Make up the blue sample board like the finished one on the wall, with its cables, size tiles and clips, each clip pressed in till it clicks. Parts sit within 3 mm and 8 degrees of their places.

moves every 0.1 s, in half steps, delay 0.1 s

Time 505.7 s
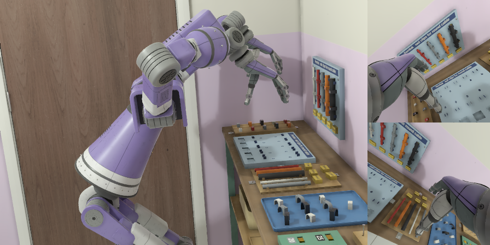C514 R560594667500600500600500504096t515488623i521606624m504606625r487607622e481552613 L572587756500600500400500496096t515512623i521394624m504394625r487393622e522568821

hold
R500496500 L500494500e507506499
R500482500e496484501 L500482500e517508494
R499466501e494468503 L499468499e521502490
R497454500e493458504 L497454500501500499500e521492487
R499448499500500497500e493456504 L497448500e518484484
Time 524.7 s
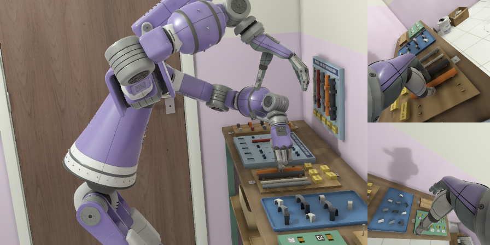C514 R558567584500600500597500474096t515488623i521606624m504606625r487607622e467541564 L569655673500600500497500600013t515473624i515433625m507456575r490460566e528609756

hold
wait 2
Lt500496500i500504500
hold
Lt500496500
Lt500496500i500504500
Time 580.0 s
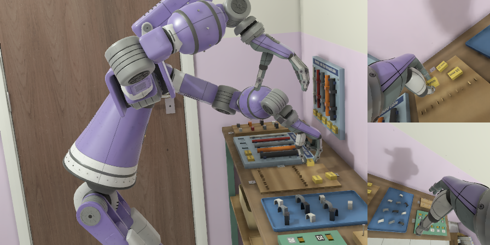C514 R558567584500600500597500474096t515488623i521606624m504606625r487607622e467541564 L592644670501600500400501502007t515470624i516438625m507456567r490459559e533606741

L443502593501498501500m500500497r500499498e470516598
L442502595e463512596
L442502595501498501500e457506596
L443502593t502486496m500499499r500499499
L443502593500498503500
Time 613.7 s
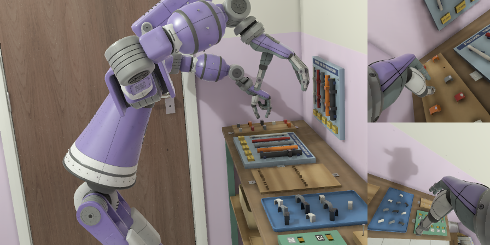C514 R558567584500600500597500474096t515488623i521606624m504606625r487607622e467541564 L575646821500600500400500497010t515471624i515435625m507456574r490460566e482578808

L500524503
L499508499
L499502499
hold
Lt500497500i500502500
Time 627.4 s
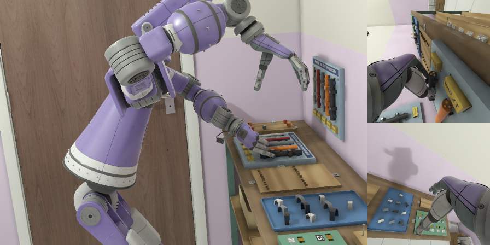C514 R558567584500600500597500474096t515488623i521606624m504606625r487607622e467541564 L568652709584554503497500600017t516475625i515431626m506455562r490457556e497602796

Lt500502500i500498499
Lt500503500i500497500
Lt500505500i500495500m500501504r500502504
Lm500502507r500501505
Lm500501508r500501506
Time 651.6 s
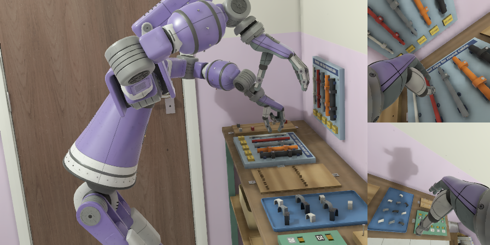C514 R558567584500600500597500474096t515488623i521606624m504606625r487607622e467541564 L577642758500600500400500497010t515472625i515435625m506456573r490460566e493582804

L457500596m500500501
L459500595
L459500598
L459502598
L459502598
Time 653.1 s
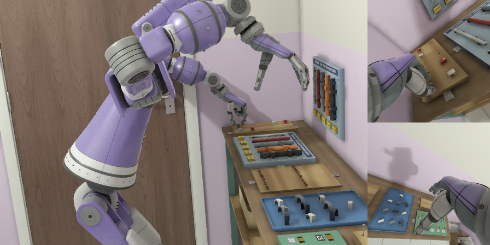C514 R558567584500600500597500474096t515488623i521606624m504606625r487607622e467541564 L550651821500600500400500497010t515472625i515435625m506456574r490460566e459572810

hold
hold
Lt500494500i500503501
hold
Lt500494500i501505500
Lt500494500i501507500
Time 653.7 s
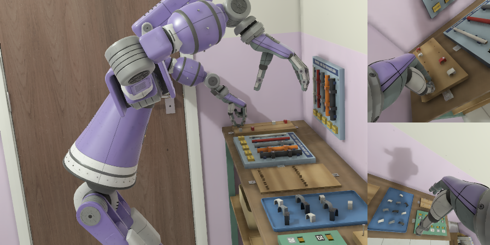C514 R558567584500600500597500474096t515488623i521606624m504606625r487607622e467541564 L550651821500600500400500497003t515466625i516439626m506456574r490460566e459572810

Lt500495500i501507500
Lt500498499i500502499
Lt500494497i500506497m500500499r500500499
Lt500492497i501507497m500500497r500500497
L500496500
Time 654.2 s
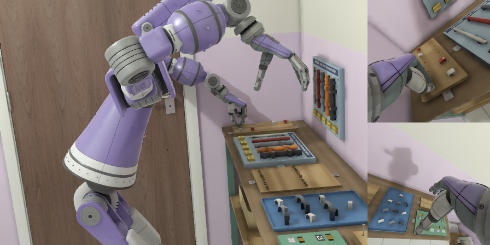C514 R558567584500600500597500474096t515488623i521606624m504606625r487607622e467541564 L549651821500600500400500497000t515464624i516441625m506456572r490460564e459572810

L500480500t501492498i501507498m500500497r500500497
L501462493m500500497r500500497
L507450476m500500497
L513452451m500500497r500500497
L518474425
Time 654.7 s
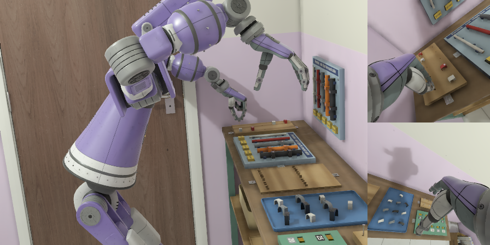C514 R558567584500600500597500474096t515488623i521606624m504606625r487607622e467541564 L551642815500600500400500497000t515464624i516441626m506456568r490460560e457570810

L521494408m500500497r500499498
L523500404
L524500400
L524500402m500500498r500499499
L524502400
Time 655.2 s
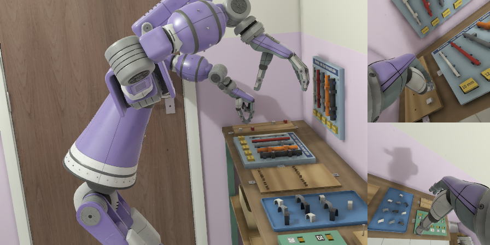C514 R558567584500600500597500474096t515488623i521606624m504606625r487607622e467541564 L558641786500600500400500497000t515464624i516441626m506456565r490458558e464573811

L523502401
L524500402
L524500400
L524500402e574524483
L523500404
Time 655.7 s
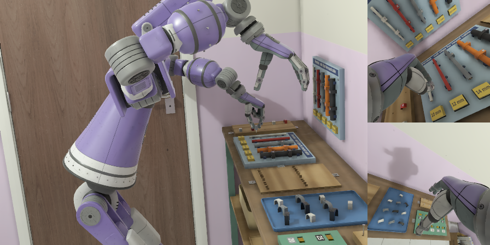C514 R558567584500600500597500474096t515488623i521606624m504606625r487607622e467541564 L564641762500600500400500497000t515464624i516441626m506456564r490458557e481580808

L523500404
L521508405
L518518419
L510534456
L503540489
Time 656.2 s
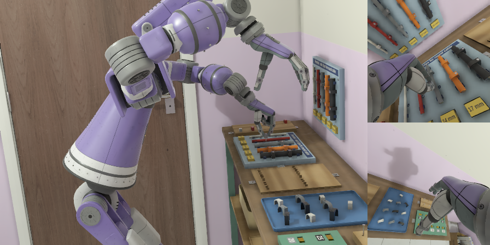C514 R558567584500600500597500474096t515488623i521606624m504606625r487607622e467541564 L569645740500600500400500497000t515464624i516441626m506456564r490458557e498589800

L500532500
L500520500
hold
hold
hold
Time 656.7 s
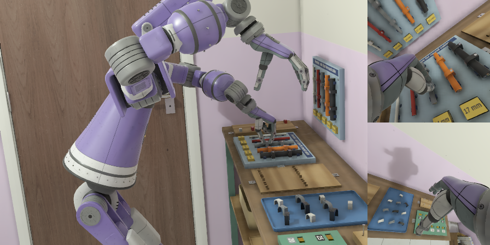C514 R558567584500600500597500474096t515488623i521606624m504606625r487607622e467541564 L569650740500600500400500497000t515464624i516441626m506456564r490458557e499591799

Lt501494498i501507498
Lt500497499i500503499
Lt500501500i500499500
L500498500t500501500
Lt500502500i500498500
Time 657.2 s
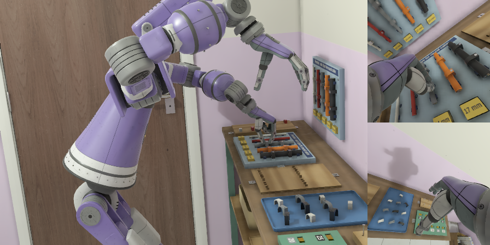C514 R558567584500600500597500474096t515488623i521606624m504606625r487607622e467541564 L569650740500600500400500497002t515465624i516440626m506456564r490458557e499591799

Lt500502500i499498500
Lt500505500i499496500m500500501
Lm500500502r500501504
Lm500503504r500501505
Lm500501507r500502506
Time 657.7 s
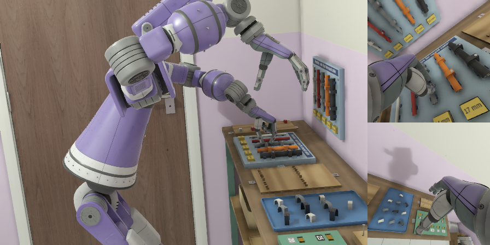C514 R558567584500600500597500474096t515488623i521606624m504606625r487607622e467541564 L569650740500600500400500497009t515470624i515436626m506456566r490459561e499590799

Lt500501500m500499505r500501505
L500486500m500499504
L501468504
L511462531m500500502
L525470565m500500502r500500501
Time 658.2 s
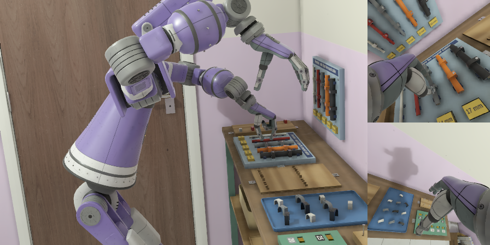C514 R558567584500600500597500474096t515488623i521606624m504606625r487607622e467541564 L571643745500600500400500497010t515471624i515435626m507457573r490460565e497588801

L535482586
L538494595e473476516
L540500599
L540500602
L538502600
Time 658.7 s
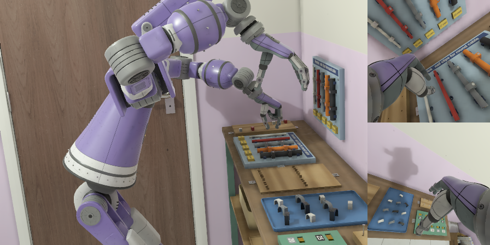C514 R558567584500600500597500474096t515488623i521606624m504606625r487607622e467541564 L580642769500600500400500497010t515471624i515435626m507457574r490460566e491583805

L538500598
L540500599
L540500599
L540500596
L538500598e534502486
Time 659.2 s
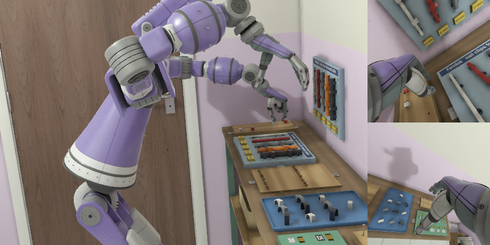C514 R558567584500600500597500474096t515488623i521606624m504606625r487607622e467541564 L591642796500600499400500497010t515471624i515435626m507457574r490460566e494583803

L540502599e544504479
L541500600
L534512585
L525528565
L517540545
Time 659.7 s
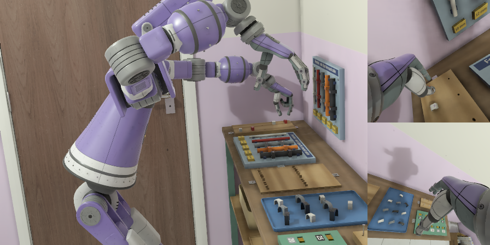C514 R558567584500600500597500474096t515488623i521606624m504606625r487607622e467541564 L601646821500600499400500497010t515471624i515435626m507457574r490460566e509586794

L507546524
L500538506
L499520501
hold
hold
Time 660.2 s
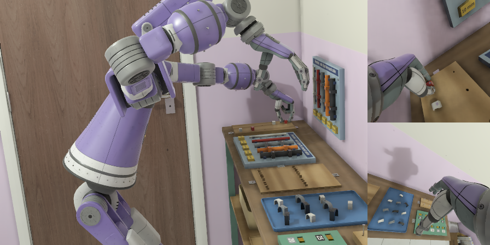C514 R558567584500600500597500474096t515488623i521606624m504606625r487607622e467541564 L601652822500600500400500497010t515471624i515435626m507457574r490460566e515590788

Lt500498500i500503500
Lt500495500i501507500
hold
Lt500495500i501507500
Lt500495500i501507500
Lt500499500i500503499
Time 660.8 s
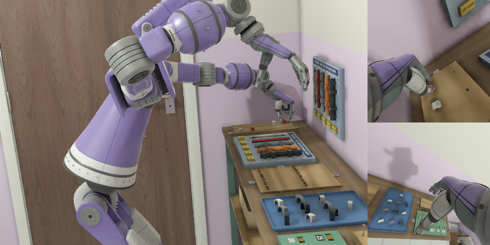C514 R558567584500600500597500474096t515488623i521606624m504606625r487607622e467541564 L601652823500600500400500497001t515466625i516442627m507457574r490460566e515590788

Lt501495498i501507497m500500499r500500499
Lt501493497i502509496m500500497r500500497
Lt501490497i502509496
L500486500t501489498i502511497m500500497r500500497
L501466499m500500497r500500497
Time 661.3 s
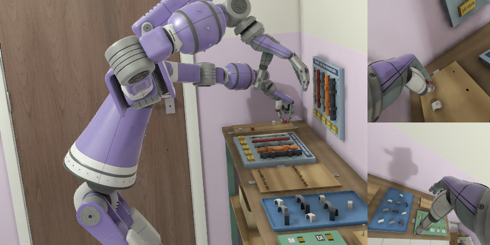C514 R558567584500600500597500474096t515488623i521606624m504606625r487607622e467541564 L601652822500600500400500497001t515466624i516443626m507457571r490460564e515589788

L497454483i501512497m500500497r500500497
L490450462
L480464438m500500497r500499497
L473484411e441478542
L472500395
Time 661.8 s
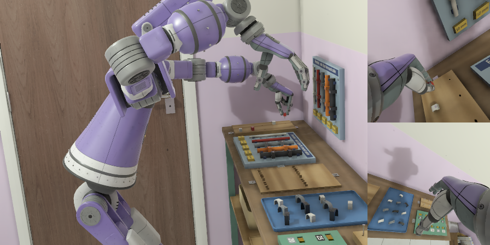C514 R558567584500600500597500474096t515488623i521606624m504606625r487607622e467541564 L599641812500600501400500497001t515466625i516444627m507457567r490459559e501584800

L472502392m500499498r500499499
L472500392
L469500392
L470500394
L472500392
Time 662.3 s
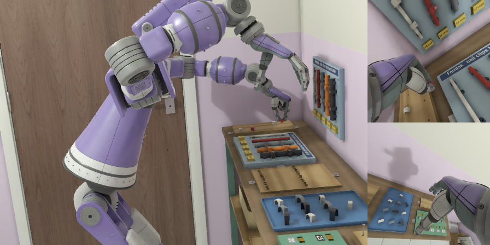C514 R558567584500600500597500474096t515488623i521606624m504606625r487607622e467541564 L590641783500600501400500497001t515466625i516444627m507456565r490458558e494583803

L473502397e511502494
L473504397e517502492
L477518418
L487540456
L497542486
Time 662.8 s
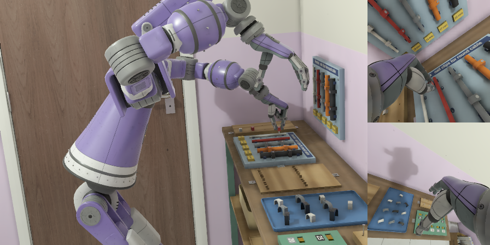C514 R558567584500600500597500474096t515488623i521606624m504606625r487607622e467541564 L583646758500600500400500497001t515466625i516444627m507456565r490458558e498586801

L500532497
L499518501500500500500
hold
L500500500
hold
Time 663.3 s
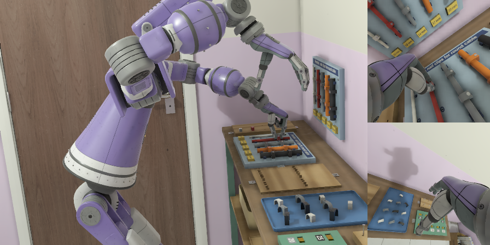C514 R558567584500600500597500474096t515488623i521606624m504606625r487607622e467541564 L583650757500600500400500497001t515466625i516444627m507456565r490458558e499587800

Lt501490497i502511496r500499499
Lt501495499i501505499
L500498500t500501500i500499500r500501500
Lr500501501
Lt500502500i500499500
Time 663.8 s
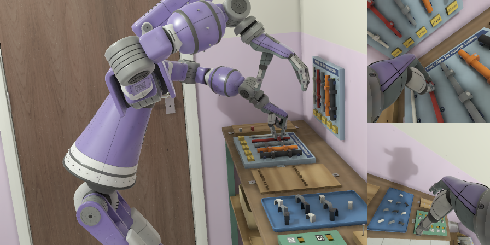C514 R558567584500600500597500474096t515488623i521606624m504606625r487607622e467541564 L583650757500600500400500497002t515467625i516443627m507456565r490458557e499587800

Lt500501500i499496500
Lt500502500i499494500
Lt500507499i498487498m500501504r500501503
Lt501506499i499485497m500500506r500501505
Lt501502499i500493497m500502505r500501506
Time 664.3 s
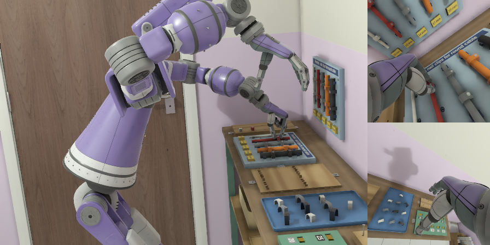C514 R558567584500600500597500474096t515488623i521606624m504606625r487607622e467541564 L583650757500600500400500497010t514473625i515438627m507456567r490459560e499587800

Lt500498500i500499500m500501504r500500505
L500488500t500497500i500503501m500501503r500500503
L500472500
L490462521i500502500m499499502
L477464554t500499500
